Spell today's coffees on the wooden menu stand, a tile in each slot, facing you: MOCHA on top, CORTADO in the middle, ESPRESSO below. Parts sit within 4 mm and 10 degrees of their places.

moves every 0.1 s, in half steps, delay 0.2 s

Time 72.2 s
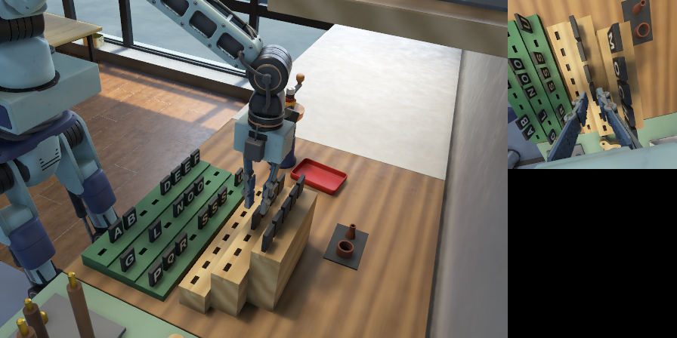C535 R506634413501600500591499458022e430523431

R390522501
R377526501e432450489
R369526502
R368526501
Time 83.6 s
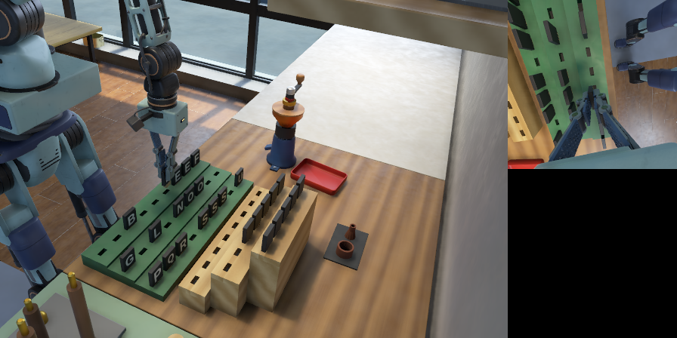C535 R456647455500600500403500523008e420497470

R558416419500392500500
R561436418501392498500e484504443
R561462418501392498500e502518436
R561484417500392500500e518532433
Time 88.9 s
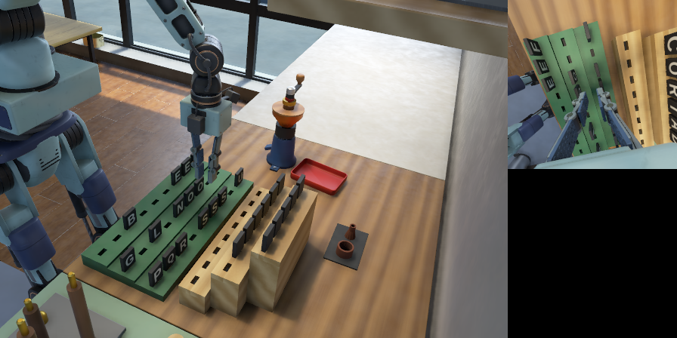C535 R477646453501600500591499458022e423506448

R488526530
R495518511
R499510502
hold
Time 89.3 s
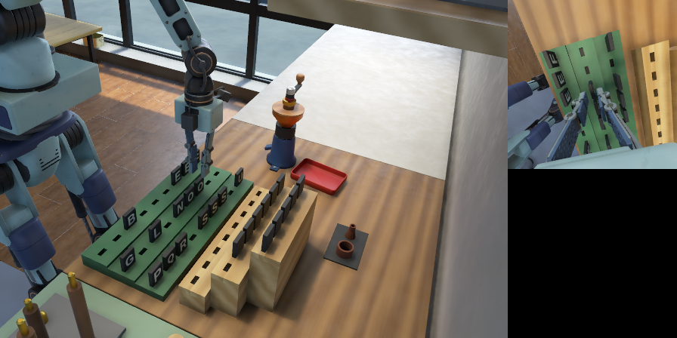C535 R474651462501600500591500458022e427507452

hold
hold
R500514500
R500530500
R500542500
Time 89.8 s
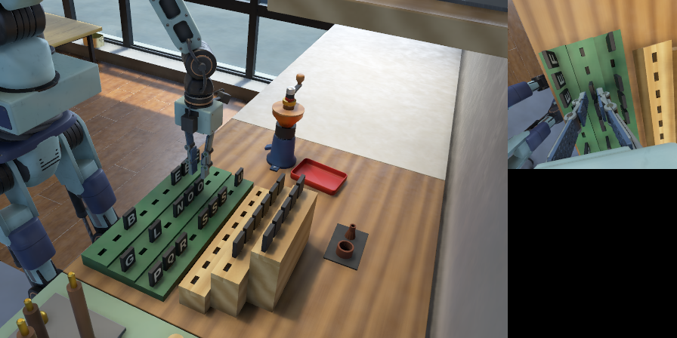C535 R474652461501600501591500458022e428508452

R500542500
R500530500
R502516501498502499478
R500508500
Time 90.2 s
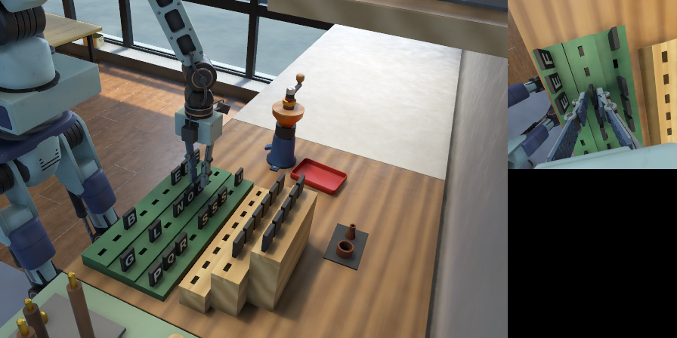C535 R474660461500600501591500458022e433513452

R500504500
hold
hold
R500494500
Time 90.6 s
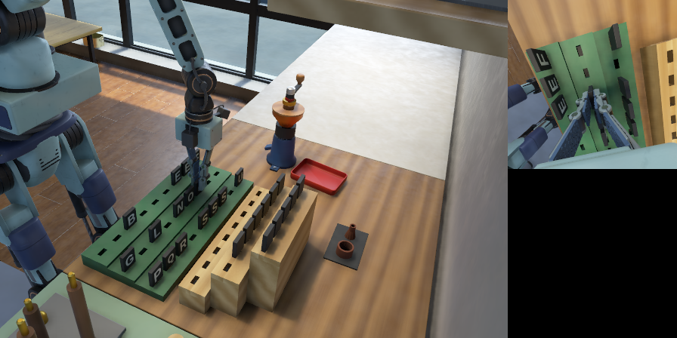C535 R474662462501600500590500457008e434514453

R500482500
R500464500
R501452498500502500500
R504444488502516501500
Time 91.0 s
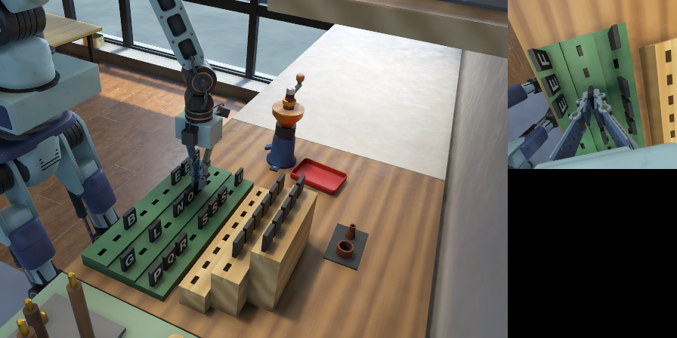C535 R474659462501600500590499457008e432511453

R507442472501538503500
R516442450499568502500
R522442428500592500500
R526442412500602500500e474484489
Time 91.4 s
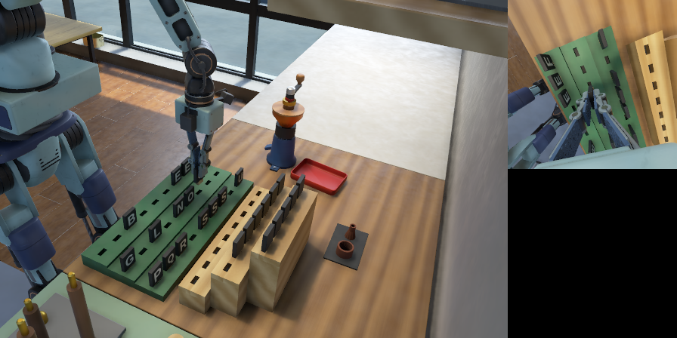C535 R475647457500600500580500439008e424504453

R528442402500606500500
R529444401499608502500
R528448402499608502500
R528462402497606501500
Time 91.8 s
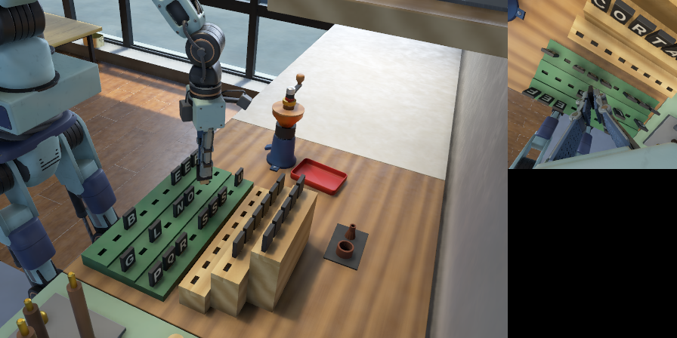C535 R480634438500600500514500401008e420502451

R529476401498606499500
R529490401498606499500
R527498400498606499500
R528502402497606501500
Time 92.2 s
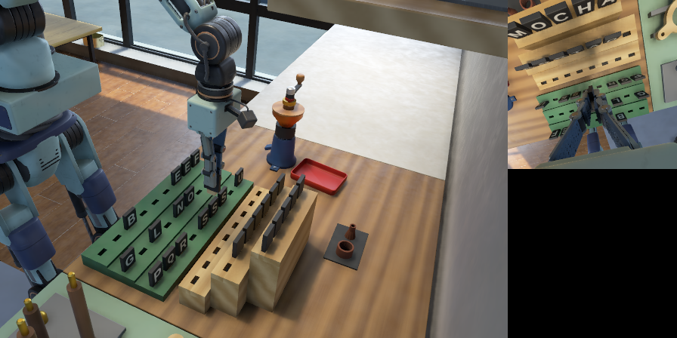C535 R486626416500600500438500422008e424506448

R528502402497608501500
R527502409498606499500
R523500418498600499500
R516502441498578499500
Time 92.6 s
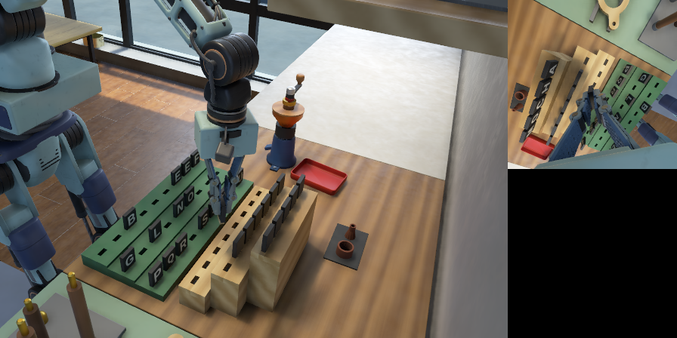C535 R492626395499600500400499491008e433517443

R511506465498552499500
R504506484498526499500
R501504494
R500504500
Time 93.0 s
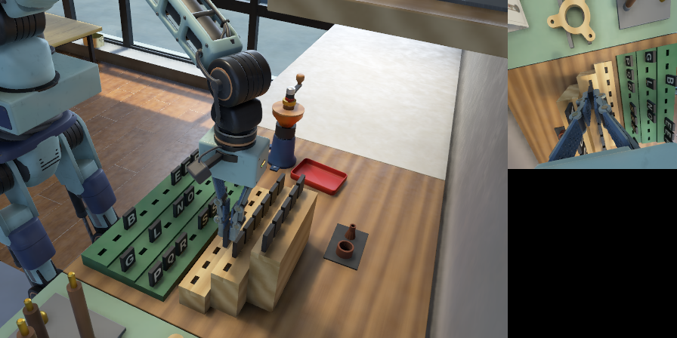C535 R495627383500600500409500542008e436524440

hold
hold
hold
R500516500
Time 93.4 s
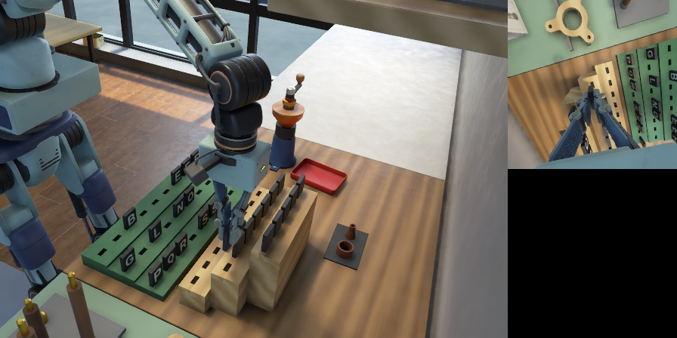C535 R495628383500600500409500542008e436524440

R498534499
R498550499
R498552499
R500546500
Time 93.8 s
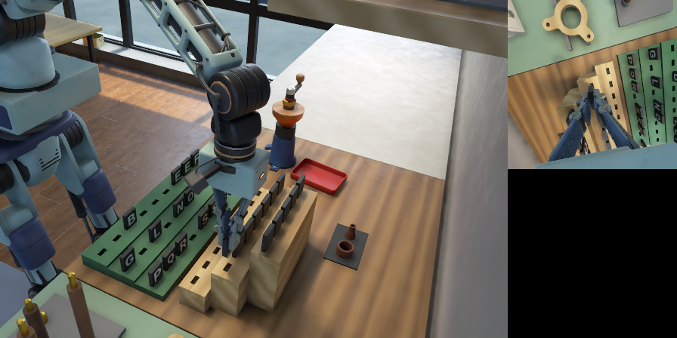C535 R495634383500600500409500542008e438527439

R500534500
R500524500
R500518500
hold
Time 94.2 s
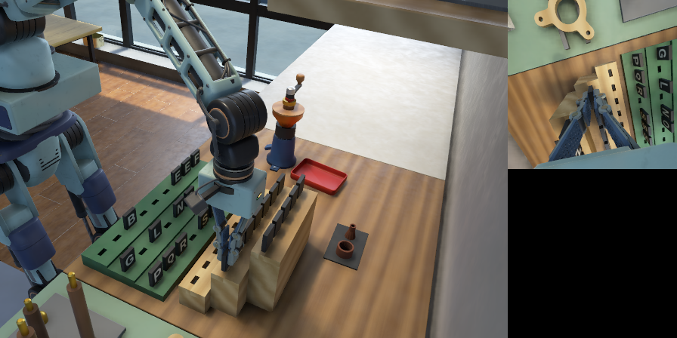C535 R495642383500600500409500542008e439531437

hold
R500506500500500500514
hold
hold
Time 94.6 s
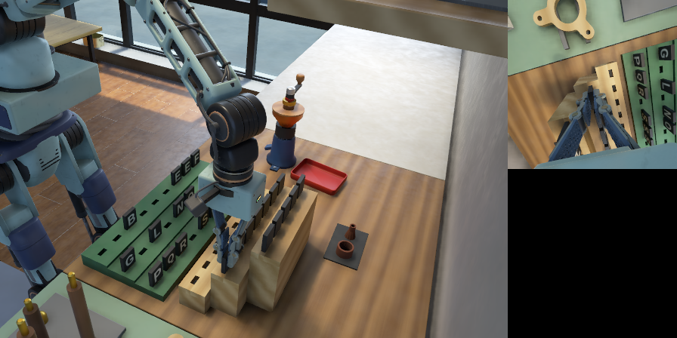C535 R495643383500600499409500542009e440531438

hold
hold
hold
R500488500
R500468500
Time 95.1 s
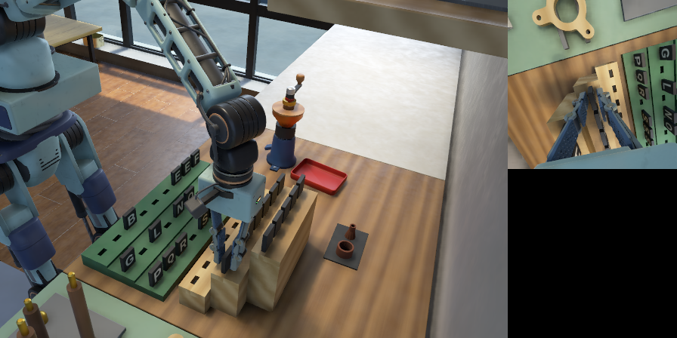C535 R495643383500600500409500542022e440531437

R499452502
R498446504
R490462520
R480486546
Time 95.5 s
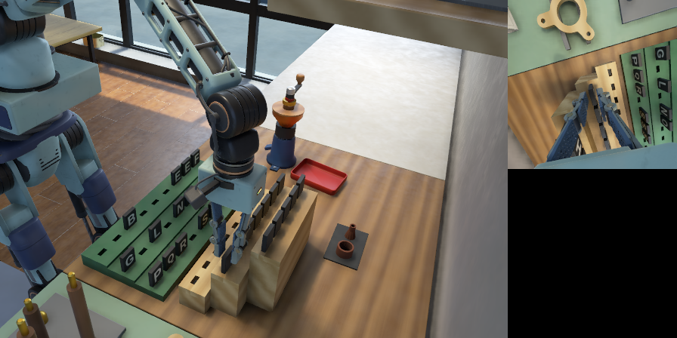C535 R494634383500600499409500542022e438527439

R470506574
R458516598
R451522612
R448522617
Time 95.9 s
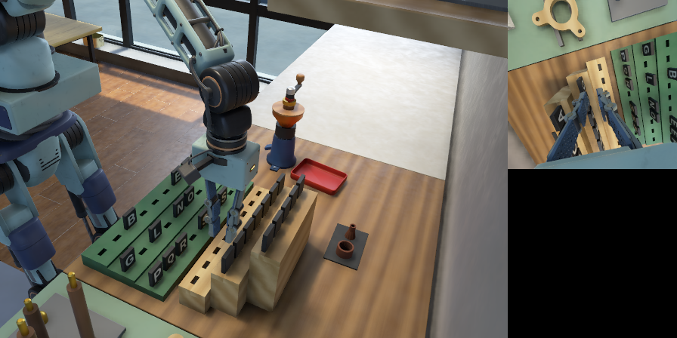C535 R488634398500600499409501542022e434516448

R448522615
R448524615
R447524616
R447524616
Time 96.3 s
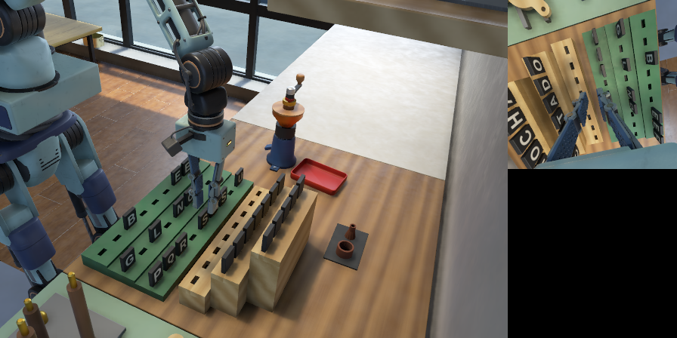C535 R477639423501600499409501542022e429506461

R448524615
R450524614
R452522610
R454522602
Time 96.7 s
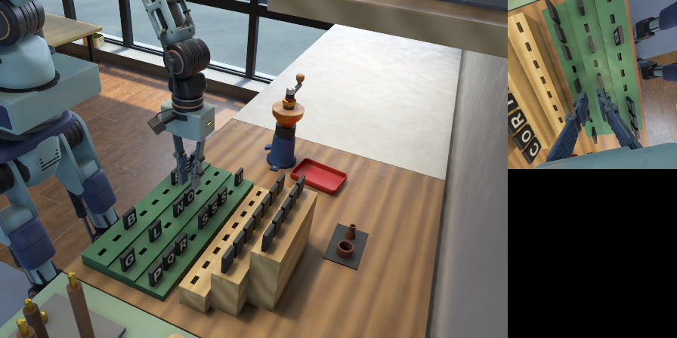C535 R468644446501600499409501542022e425500472

R462522582
R475522555
R488520530
R496514512
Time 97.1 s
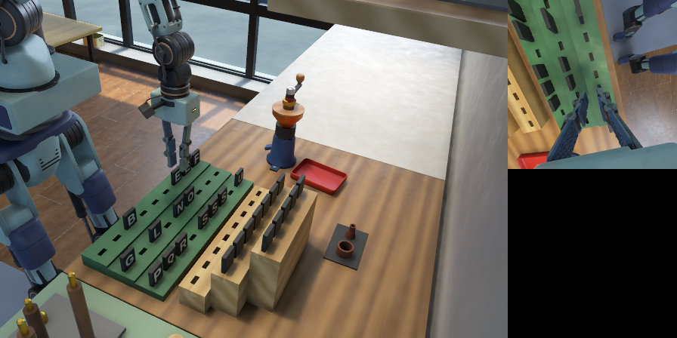C535 R459649466501600499409501542022e425500481

R499506502
R500502500
hold
hold
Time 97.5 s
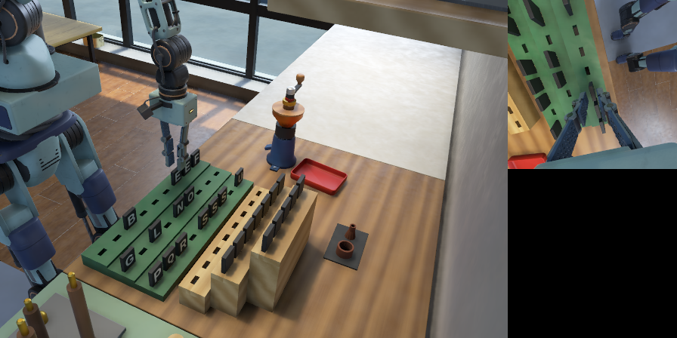C535 R458652469500600500409500542022e426501481

hold
R499512497
R498526499
R500534500
R500534500500502500500
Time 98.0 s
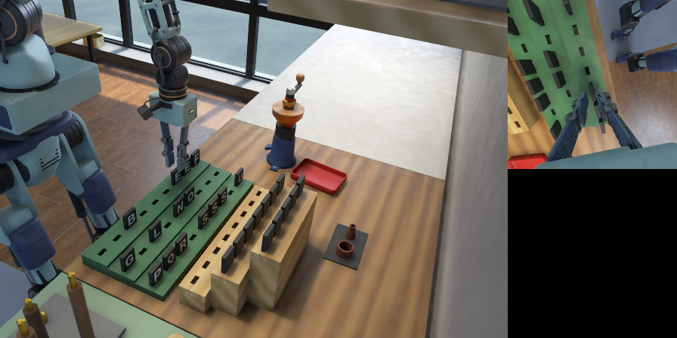C535 R458653468500600500409500542022e428502480

R500526500
R500514500500500500478
R502506501
R500504500
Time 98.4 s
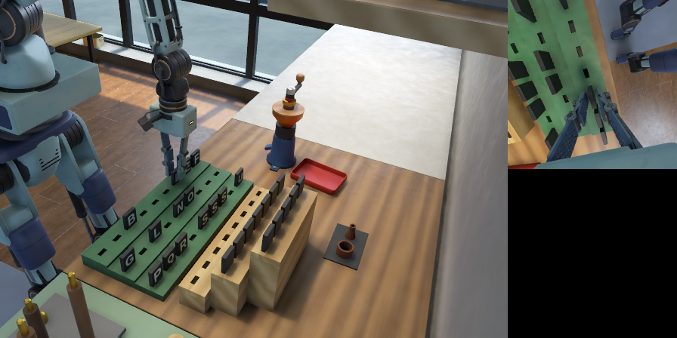C535 R458660468500600500410500543020e433506478

hold
hold
R500488500
R501470498500498500500
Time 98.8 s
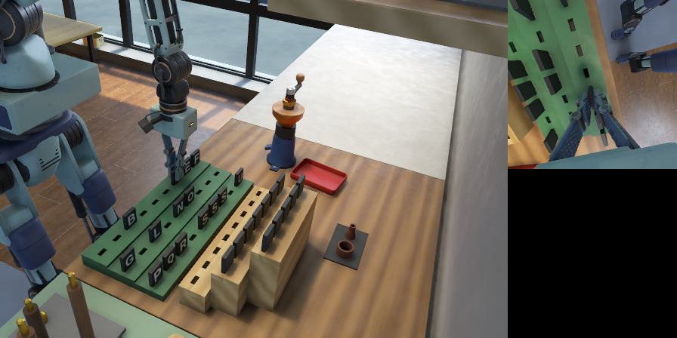C535 R458660469500600500410500543008e433507478

R508444497500482500500e458462504
R518424495500462500500
R536412491500432500500
R550416489502408501500
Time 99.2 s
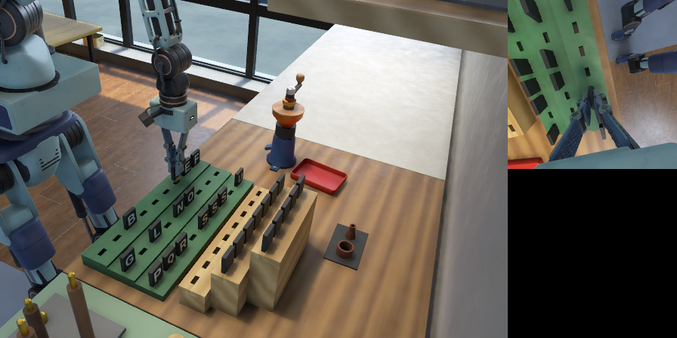C535 R459651468500600500406500534008e424499479

R562438484501396503500
R567464482500392500500
R569488483500392500500
R569500483500392500500
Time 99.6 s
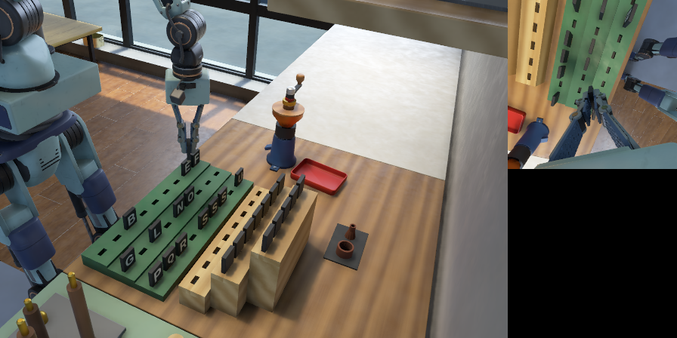C535 R472635465500600500410500457008e419496474

R569508483501392498500
R568508485501394498500
R568508485501394498500
R569508483501392498500
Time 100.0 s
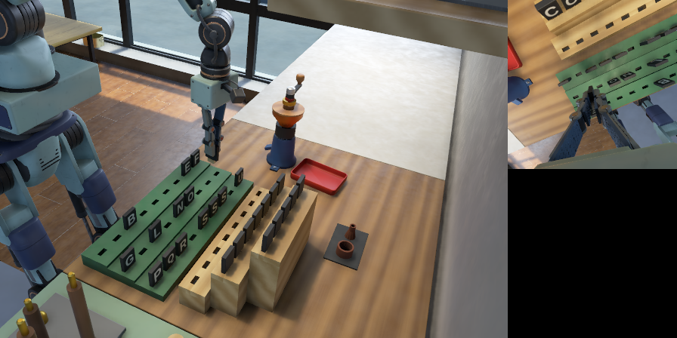C535 R485636461500600500460499408008e427503464

R569508483503392499500
R566506484501392498500
R563508485501394498500
R558508486501398498500
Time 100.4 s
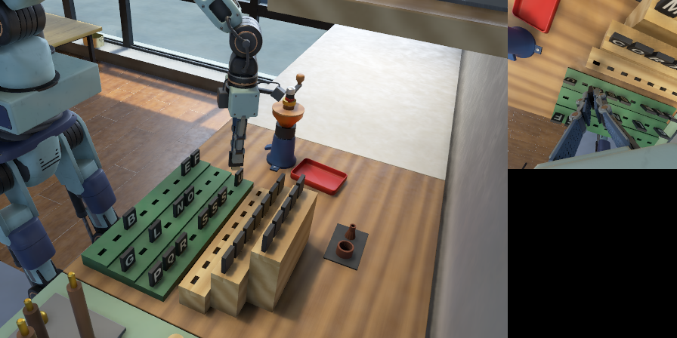C535 R502637457499600500548500412008e434512454

R541508489501420498500
R523506494501446498500
R512504499501474498500
hold
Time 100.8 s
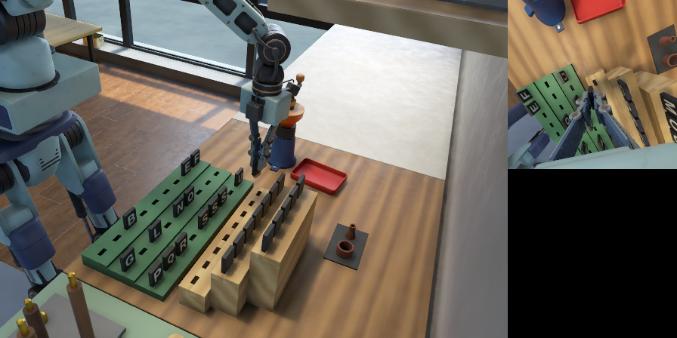C535 R511639454500600500588501452008e438521448

hold
hold
R500518500
R500536500
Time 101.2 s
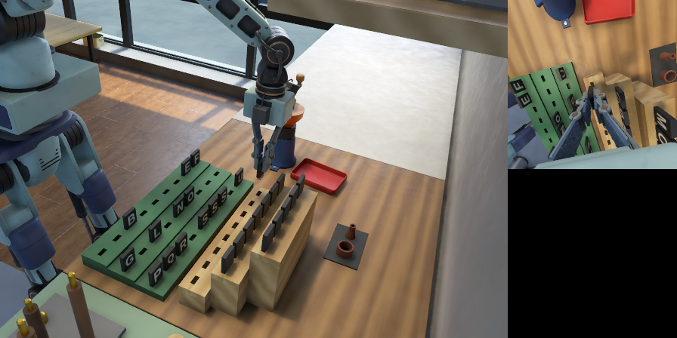C535 R512639454500600500591500458008e438521447

R500550500
R500552500
R500546500
R500534500
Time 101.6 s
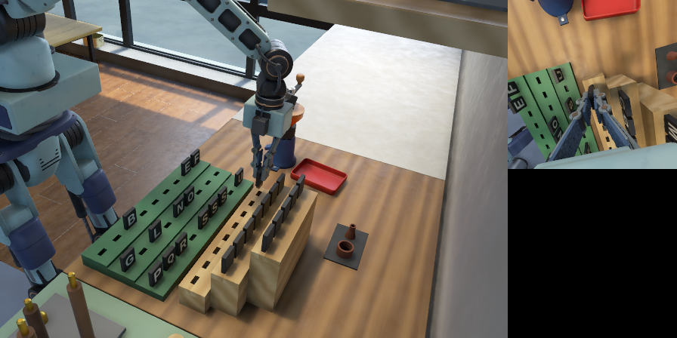C535 R512649454500600501591501458008e442527447

R499522502
R499518502
R500510500
hold
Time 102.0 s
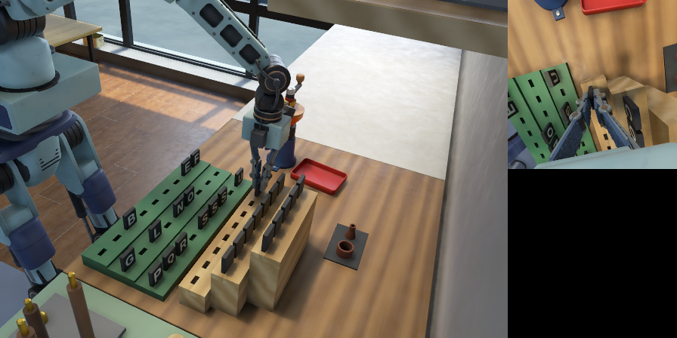C535 R512654454500600500591500458008e444529447

hold
R500506500500500500514
hold
hold
hold
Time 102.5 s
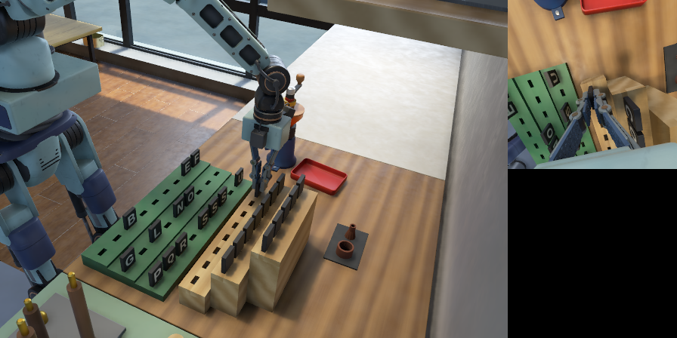C535 R512654454500600500591500457010e444530447

hold
hold
R500494500
R500486500
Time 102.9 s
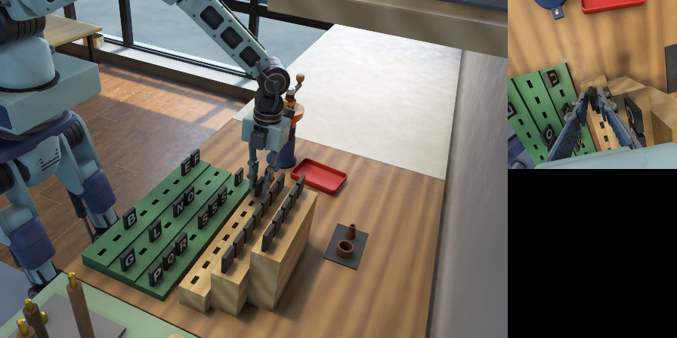C535 R512655454500600500591500458022e444530447

R500472500
R500456500
R488456501
R470470501
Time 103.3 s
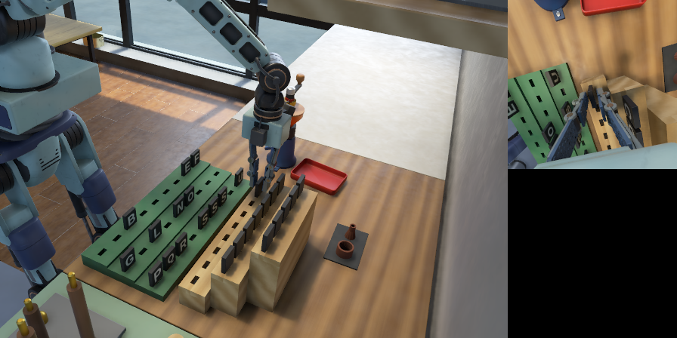C535 R512649454500600500591500458022e442526447

R441492498
R411510496
R405522498
R427524499
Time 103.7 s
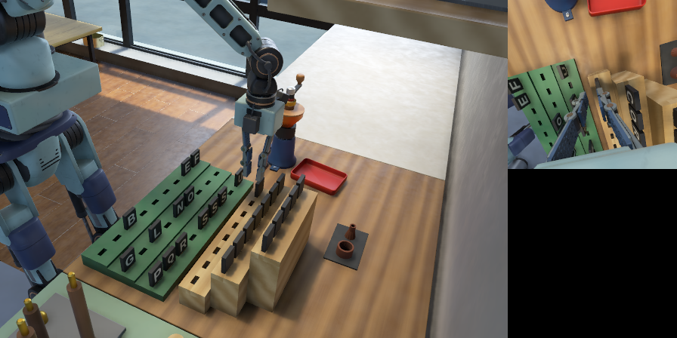C535 R503646454500600500591500458022e435517447

R458522499
R483516498
R497510501
R502504501
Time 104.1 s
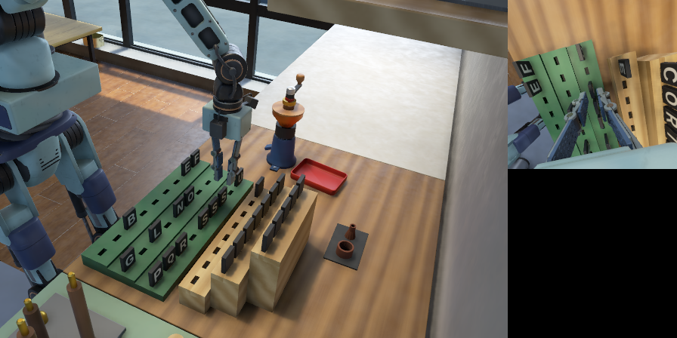C535 R489651454501600500591500458022e432514446

hold
hold
hold
R500518500
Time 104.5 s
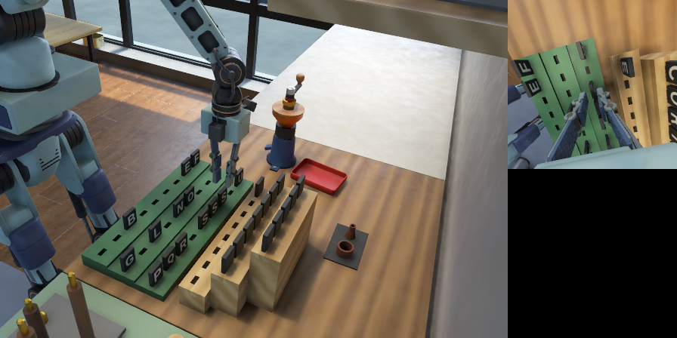C535 R489651454500600500591500458022e432515446

R500536500
R500546500e521530495
R500546500e521530495
R500534500e516522499
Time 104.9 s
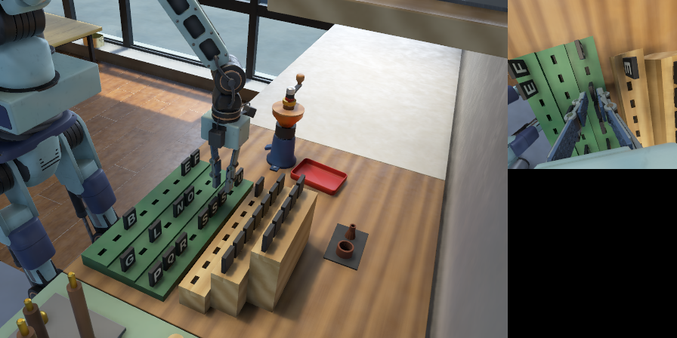C535 R489658454500600500591500458022e435519446

R500520500498500499478e511512501
R500510500e504506500
Re502502501
R500502500
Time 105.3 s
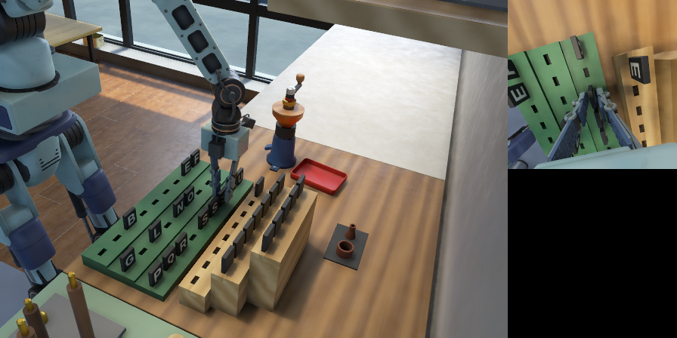C535 R489663454500600500591500458009e438522445

hold
hold
hold
hold
